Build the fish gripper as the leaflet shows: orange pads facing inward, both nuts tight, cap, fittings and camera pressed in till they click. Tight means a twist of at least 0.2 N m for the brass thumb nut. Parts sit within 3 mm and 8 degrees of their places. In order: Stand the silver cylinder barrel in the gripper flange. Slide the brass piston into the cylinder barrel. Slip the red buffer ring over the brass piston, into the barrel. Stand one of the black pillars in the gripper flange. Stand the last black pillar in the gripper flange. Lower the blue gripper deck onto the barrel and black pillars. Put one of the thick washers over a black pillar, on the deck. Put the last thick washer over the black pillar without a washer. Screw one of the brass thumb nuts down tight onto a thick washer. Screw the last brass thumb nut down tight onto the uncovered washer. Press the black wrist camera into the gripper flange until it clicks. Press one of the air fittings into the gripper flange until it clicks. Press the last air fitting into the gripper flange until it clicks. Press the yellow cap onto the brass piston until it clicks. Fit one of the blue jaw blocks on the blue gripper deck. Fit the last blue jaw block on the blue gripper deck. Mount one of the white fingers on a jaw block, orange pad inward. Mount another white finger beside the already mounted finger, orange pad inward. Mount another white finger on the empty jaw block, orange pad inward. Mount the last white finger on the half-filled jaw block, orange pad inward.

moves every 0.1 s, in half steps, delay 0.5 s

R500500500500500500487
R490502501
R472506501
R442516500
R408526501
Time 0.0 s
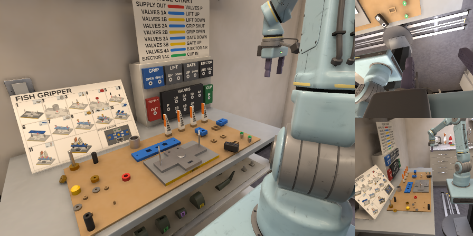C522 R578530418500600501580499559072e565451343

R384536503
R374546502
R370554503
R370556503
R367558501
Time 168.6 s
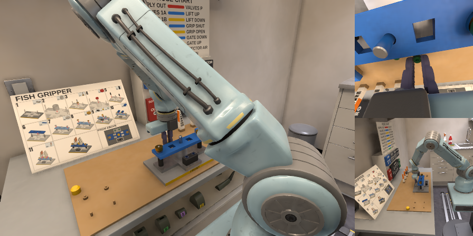C522 R486586402500600499420500441012e470482342

R502510500498500502500
R502510502
R500510502
R500510500
hold
R500502500
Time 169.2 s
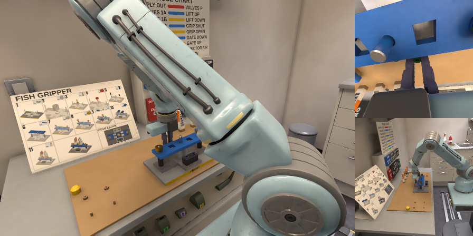C522 R486587402499600499420499441012e470483344

hold
hold
R500504500
R500508500
R500512500
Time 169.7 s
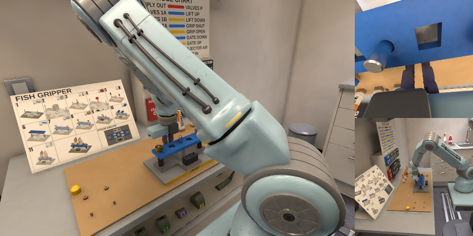C522 R486589402499600499420498440012e469484345

R500516498
R500520498
R500524498
hold
hold
R500514500
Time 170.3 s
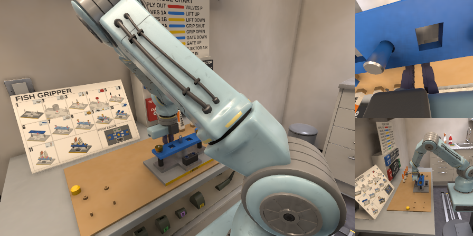C522 R486589402499600499420498440012e469484345

R500508500
R500502500
R500498500
R500496500
hold
hold
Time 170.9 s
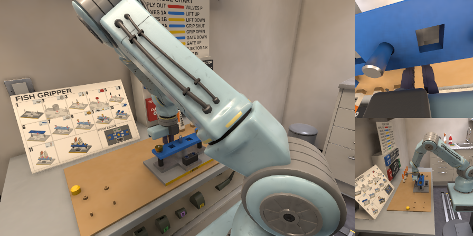C522 R486590402499600499420498440012e469484345

R500500500
hold
hold
hold
R500500500500500500510
R500500500500500500508
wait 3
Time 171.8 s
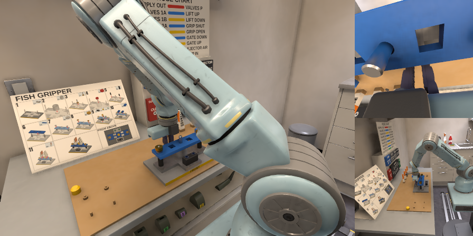C522 R486590402499600499420498440012e469484345

hold
R502482500
R502462500500498500521
R489448495500488500500
R470448485500472500500
R441466468500446500500
R417488454500424500500
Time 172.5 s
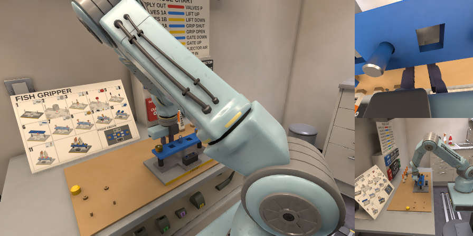C522 R486589402499600499420498440020e470483345

R400502446502408500500
R394508440502400500500
R391514436500396500500
R392520440498398500500
R392524440500400500500
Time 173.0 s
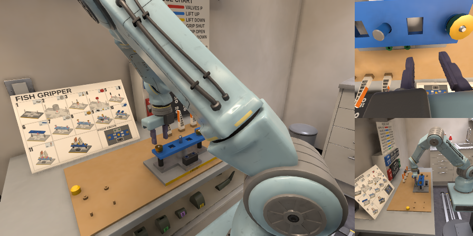C522 R477578397499600499442498419041e473475334

R389526439500398500500
R389526437500396500500
R394526440500400500500
R398522442500404500500
R411516449500414500500
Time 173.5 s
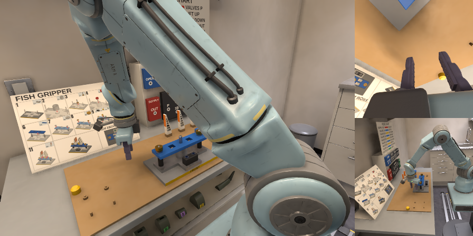C522 R448581380500600499533499406041e470475326

R434510462498438500500
R460506478498462500500
R483502492500482502500
R496500496
R500500498500500500500
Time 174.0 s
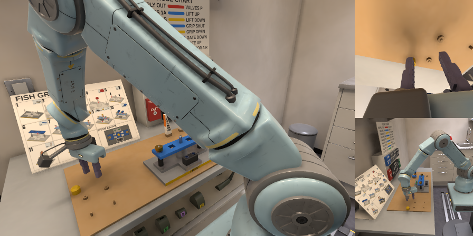C522 R419588364500600500596500472041e462482324

hold
hold
R500510502
R502520502
R502534502
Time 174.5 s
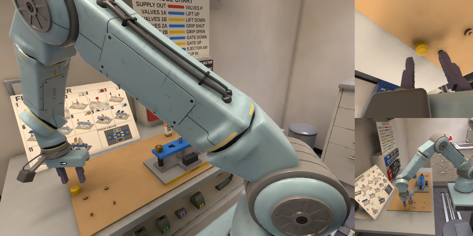C522 R412589359500600500600500498041e461484325

R502542500
R502536500
R504518500
R504506500
hold
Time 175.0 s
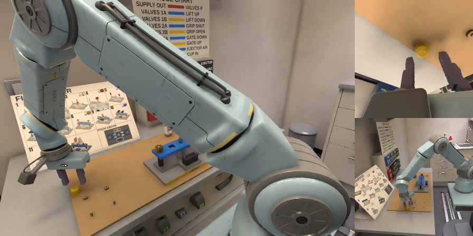C522 R412592359500600500600500498041e459486326

hold
hold
R500500500500500500477
hold
hold
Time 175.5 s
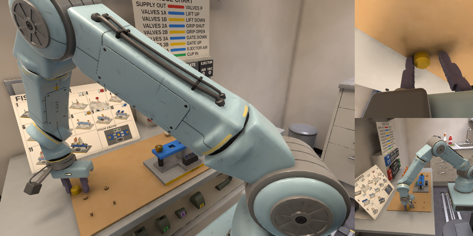C522 R412598359500600500600500497041e457489327

hold
hold
hold
R500496500
R502488500500500500490
R510470503500498500500
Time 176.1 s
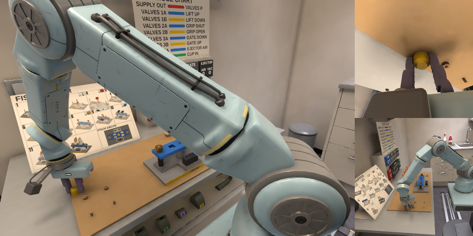C522 R412598359500600500600500497025e457489327

R523452510500494500500
R548436521500490500500
R577428531500484500500
R596426539500478500500
R605432542500476498500
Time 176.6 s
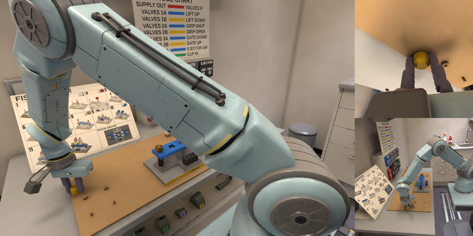C522 R413596359500600500600500498025e459486326

R611444543500474498500
R613460543498474500500
R613478543498474500500
R611492543500474498500
R609498544500474498500
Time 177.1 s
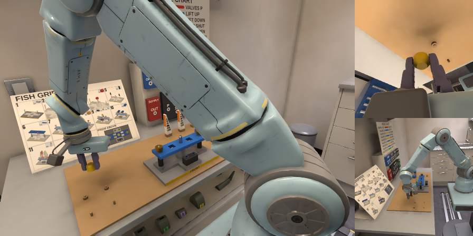C522 R431578367500600500599500512025e478469330

R611500543500474500500
R611500543500476500500
R607500542500476500500
R592500535500478500500
R571500527500484500500
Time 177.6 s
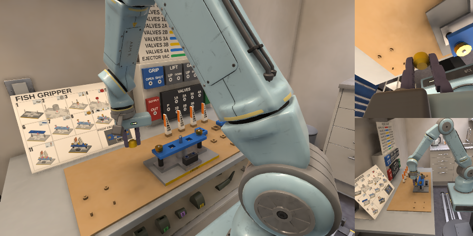C522 R462571379500600500593500537025e498461336

R544502518500490498500
R521504508
R506504501
R500502500
hold
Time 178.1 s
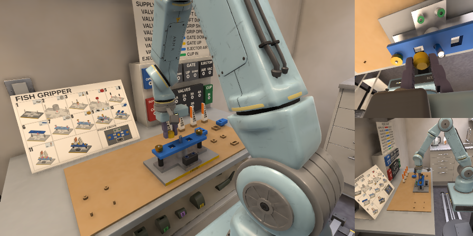C522 R490571390499600500583501556025e512458342

hold
hold
R500502500502500500500
R500506502504500500500
R500508504
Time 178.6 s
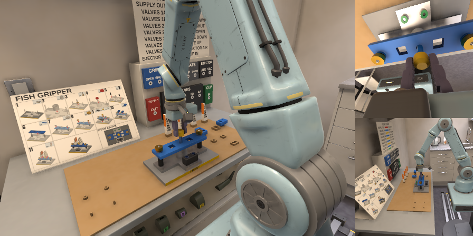C522 R494572392500600500581500559025e512459344

R502508502
R502508500
R500508500
R500508502
R500508500
R500506500
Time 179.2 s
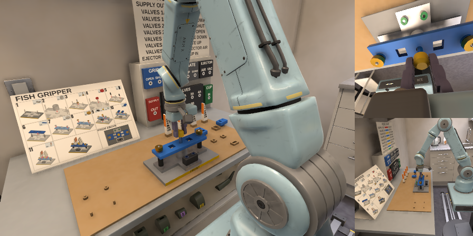C522 R494573392500600501581499559025e512459344

hold
hold
R500504500
R500508500
R500512500
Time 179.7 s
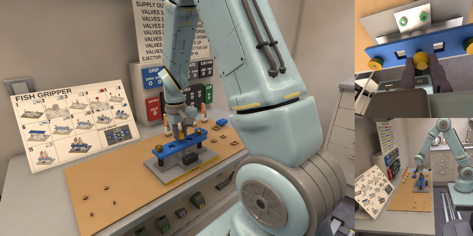C522 R494575392500600501581499559025e511460346

R500514500
hold
R500514502
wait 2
R500506502
R500500502
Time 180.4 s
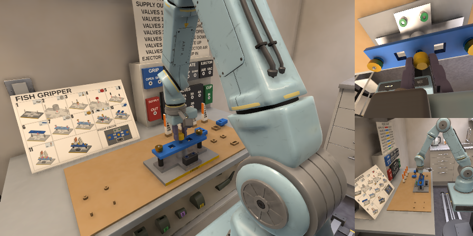C522 R494575392501600502581499559025e510460346

R500498500
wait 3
R500498502502500500510
R500498502502500500508
R502500500
R502500500
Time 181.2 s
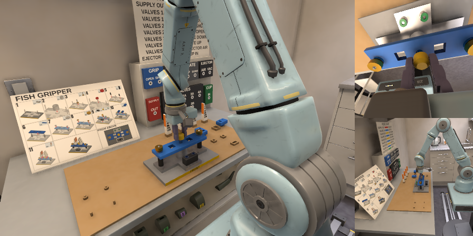C522 R494575392500600501581499559025e511460346

hold
hold
R498492498
R496482498
R498472498
R500468502500500500536
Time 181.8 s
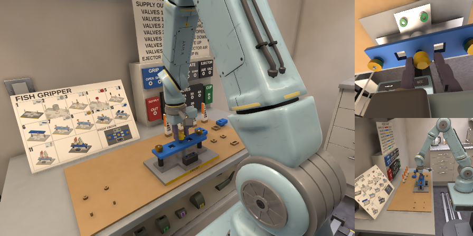C522 R494575392500600502581499559033e511460345

R512478517498498500500
R526492536
R544502560
R558508579500498500500
R568514594500496500500e512530565
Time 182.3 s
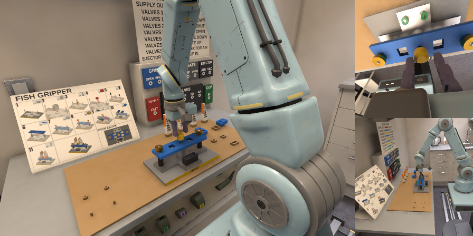C522 R494570392500600502581498559035e513458342

R570520598500496500500e515538571
R570528598500496500500
R572534597
R572540599500498500500
R572544599500496500500
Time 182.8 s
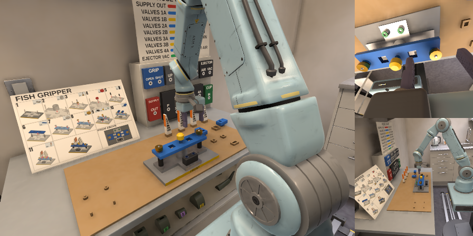C522 R506570410500600501580499561069e516462353

R570542600500496500500
R570538598500498500500
R565530592500498500500
R558522581502496500500
R540514556
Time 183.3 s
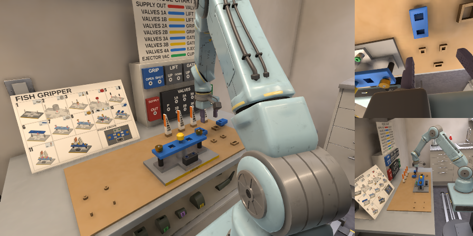C522 R525579437500600500577500563069e524477375

R521508534
R508504517500500500500
hold
hold
hold
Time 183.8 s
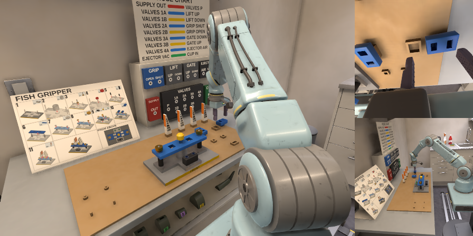C522 R542587460500600500576500565069e534494391

hold
R502508500500502500500
R502518500500504500500
R502530500
R502534502
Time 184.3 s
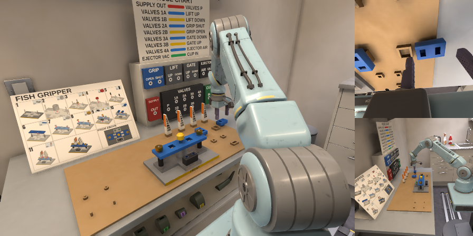C522 R543587462500600500576500565069e535497392

R502526502
R502516504
R502506502
hold
hold
hold
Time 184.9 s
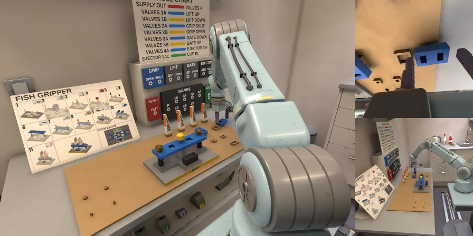C522 R543594462500600500577500564069e535500394

R500500500500500500480
hold
hold
hold
R500500500500500500491
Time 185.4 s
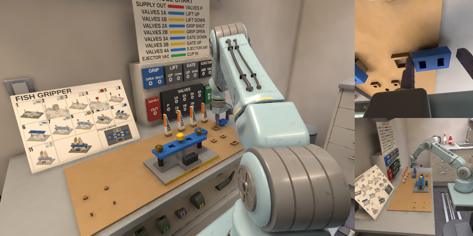C522 R544595463500600500577500564069e535501394

hold
hold
R500492500
R498480498500498500500
R492464483500488500500
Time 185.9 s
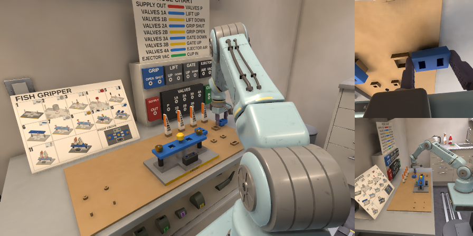C522 R544595463500600500577500564054e535501394

R480448464500476500500
R465434435500460500500
R453430412500444500500
R446430397498434500500
R441436391498432500500
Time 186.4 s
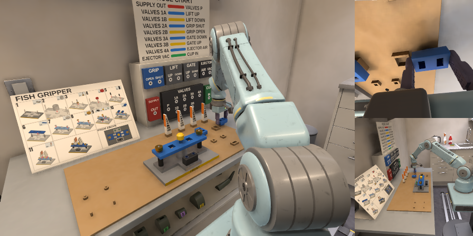C522 R543592462500600500576500565053e535497392

R439452389498430500500
R441468391498430500500
R443484391498430500500
R441492389498430502500
R441498391498430502500
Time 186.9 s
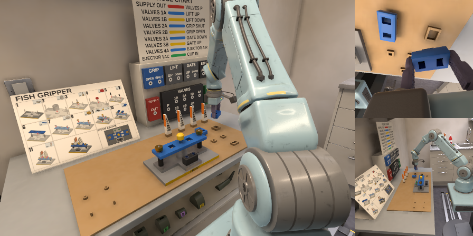C522 R532574440500600501537499593053e533473372

R446500401500436500500
R458504422500450500500
R473508446498466500500
R486520475498484500500
R493528493
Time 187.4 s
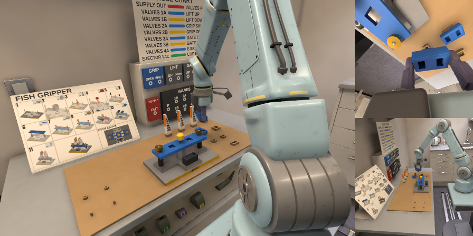C522 R516568410500600500471500596053e532460353

R500528500
R500518500500500502500
R500508498
R500502500
hold
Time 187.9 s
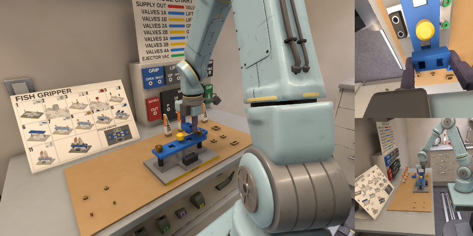C522 R508571394500600500441500580053e530458349

hold
R500502500
R500504500
R500508500
R500510500
R500510500
R500510500
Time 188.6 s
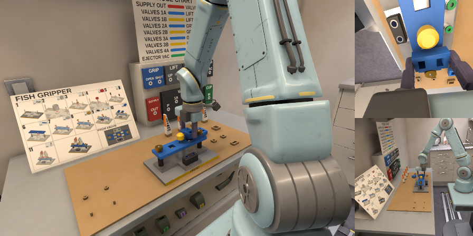C522 R508575394500600500441500580053e530459351

R500510500
R500510500
R500508500
hold
R500500500500498498500
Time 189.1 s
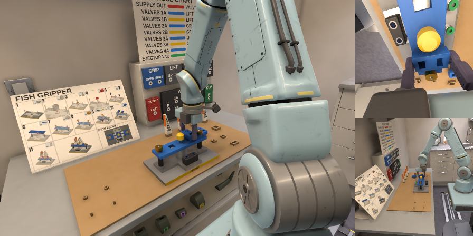C522 R508577394500600500441500580053e529460353

hold
R500502500500500500500
hold
hold
R500500500500500500510
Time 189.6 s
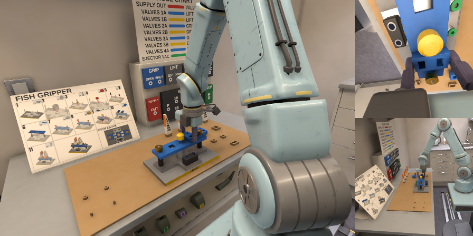C522 R508579394500600500440500580053e529461354

R500500500500500500508
hold
hold
hold
hold
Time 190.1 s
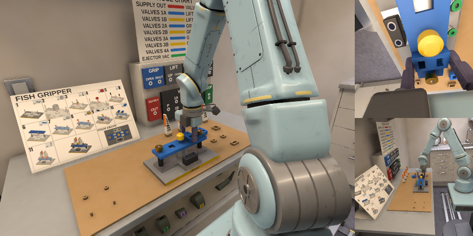C522 R508579394500600501440499580054e529461354

R500494498
R502486496
R504474498
R504468504500500500508
R508474523
R517484547
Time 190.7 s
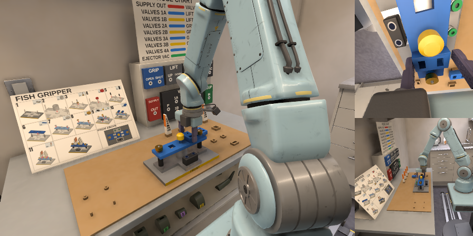C522 R508579394500600501440500580061e529461353

R530496575e510518537
R540502599
R545516614
R547532614
R542554604
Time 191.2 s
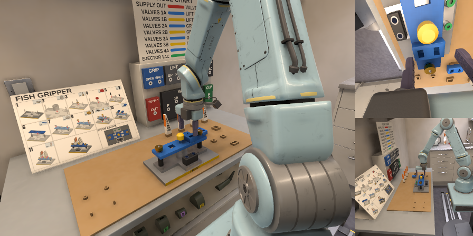C522 R509572397500600501440499580069e531459351

R535564587500500500500
R524556560
R513536533
R505516512
hold
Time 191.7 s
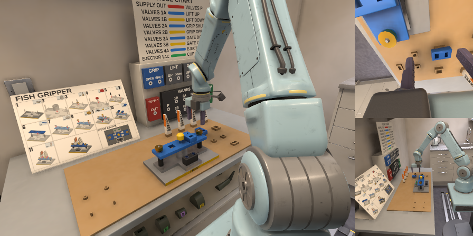C522 R520576425500600500440500580069e537472371

hold
hold
R496508498
R494518499
R496528500
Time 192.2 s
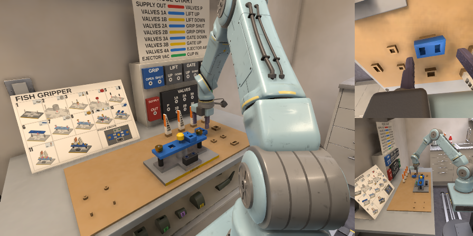C522 R525587437500600500440500580069e538480380

R498534500
R498528502
R498516504
R498508502
hold
